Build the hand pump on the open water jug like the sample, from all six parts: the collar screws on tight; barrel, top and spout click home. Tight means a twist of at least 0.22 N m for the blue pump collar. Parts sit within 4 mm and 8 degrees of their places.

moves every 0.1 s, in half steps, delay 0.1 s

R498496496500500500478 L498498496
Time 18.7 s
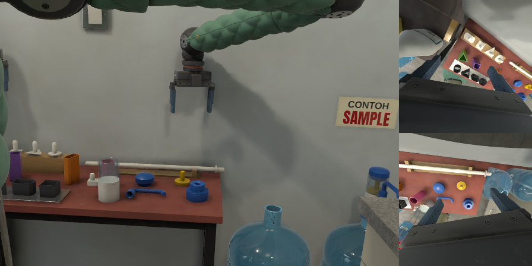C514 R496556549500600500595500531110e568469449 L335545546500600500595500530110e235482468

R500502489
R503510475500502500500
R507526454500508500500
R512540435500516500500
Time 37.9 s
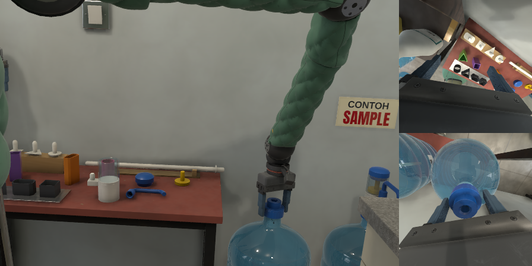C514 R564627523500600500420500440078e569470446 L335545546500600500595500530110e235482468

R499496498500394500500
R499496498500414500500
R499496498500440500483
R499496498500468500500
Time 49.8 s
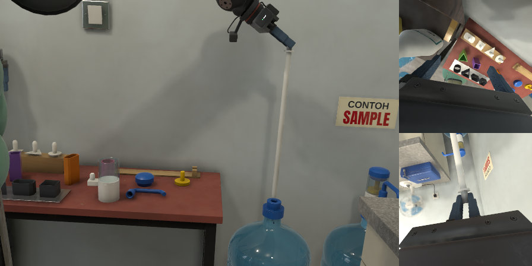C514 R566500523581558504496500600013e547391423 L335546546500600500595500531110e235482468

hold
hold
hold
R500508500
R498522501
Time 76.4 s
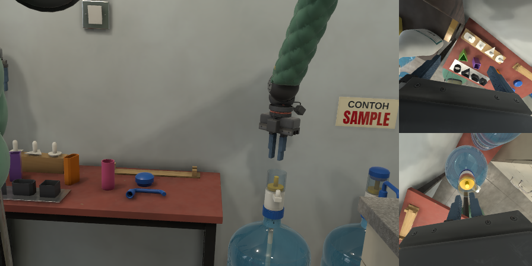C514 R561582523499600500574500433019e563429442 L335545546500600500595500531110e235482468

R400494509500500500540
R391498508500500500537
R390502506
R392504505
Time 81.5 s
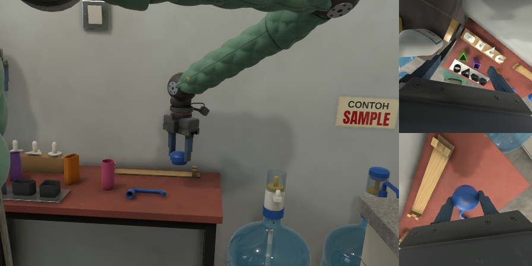C514 R495587530499600500574500433057e566460453 L335545546500600500595500530110e235482468

R608476488
R608478488
R609478487
R607480486
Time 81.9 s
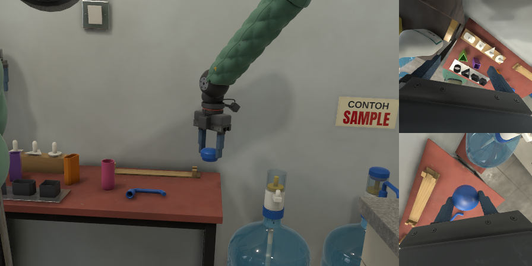C514 R515584528499600500574500433057e563441451 L335545546500600500595500531110e235482468

R608480488
R610482489
R608484488
R609488487
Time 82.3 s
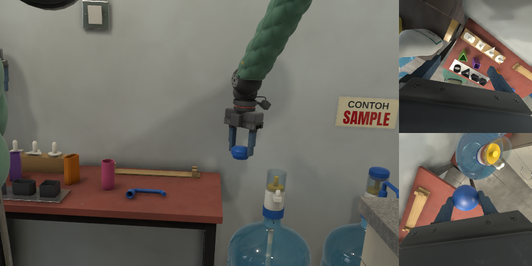C514 R539580526499600500574500433057e561429447 L335545546500600500595500530110e235482468

R603492488
R591502489
R574512491
R543524493
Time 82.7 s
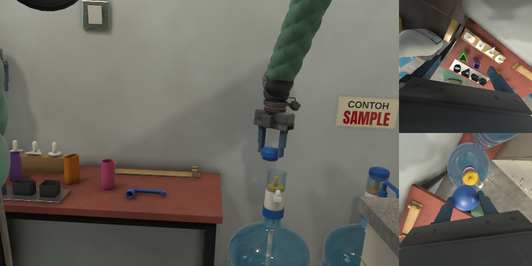C514 R560581524499600500574500433057e562427443 L335545546500600500595500530110e235482468

R518526497
R503516497
hold
hold
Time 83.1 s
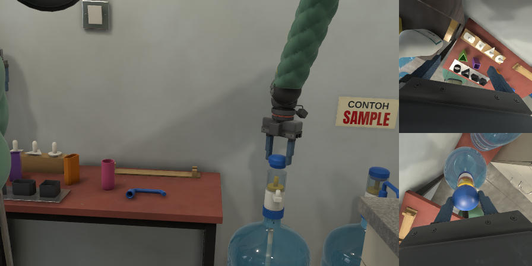C514 R564586524500600499574500433057e563431443 L335546546500600500595500530110e235482468

hold
hold
hold
R501510497
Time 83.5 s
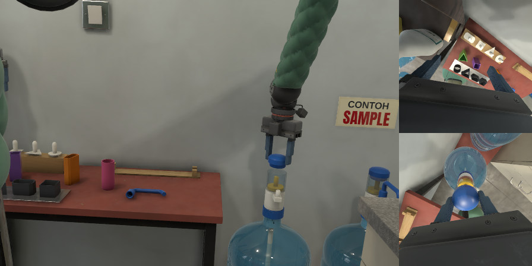C514 R564585523500600499574500433057e563431443 L335545546500600500595500530110e235482468

R501520497
R498526496
R498524496500500500500
R498526496
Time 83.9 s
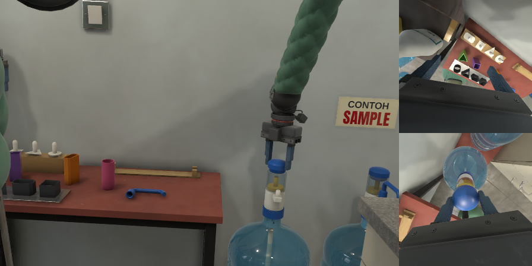C514 R564590523499600499574500433057e564434444 L335545546500600500595500530110e235482468

R499524498
R499522498
R498528496
R498530496
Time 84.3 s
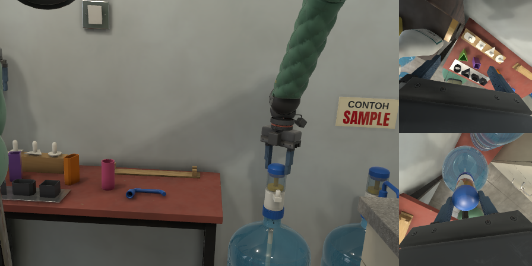C514 R564593523500600499574500433057e565438445 L334545545500600500595500530110e235482468

R499528498
R499520498
R498510496
R498502496
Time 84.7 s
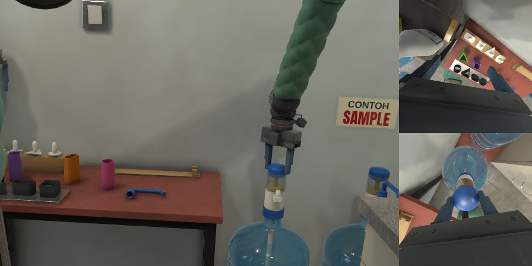C514 R564593523500600499574500433057e565439445 L335546546500600500595500530110e236482469

R498494496
R498492496
hold
hold
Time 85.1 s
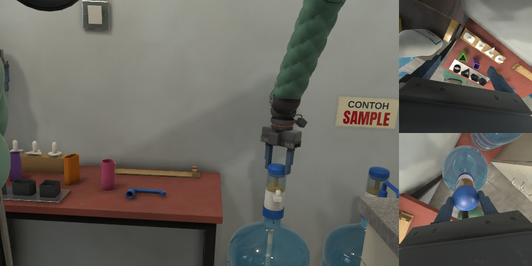C514 R564593523499600499574500433057e564437445 L335546546500600500595500530110e235482468

hold
R497492499500500500518
hold
hold
hold
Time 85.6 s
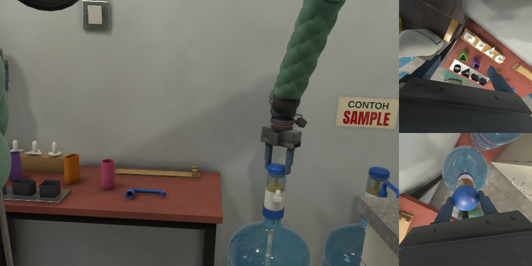C514 R564593523500600499574500433057e564437445 L335545546500600500595500530110e235482468

R498496496
hold
R499494498
R499476498
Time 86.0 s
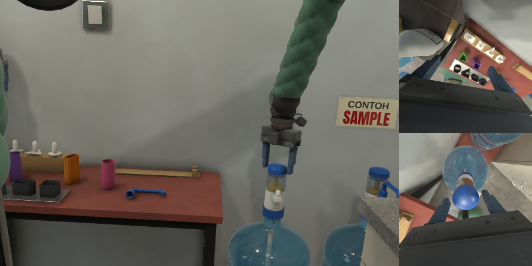C514 R564592523499600499574500433075e564436445 L335545546500600500595500530110e235482468

R498454496
R497434497501500502500
R488432496502502504500
R465450495500506506500
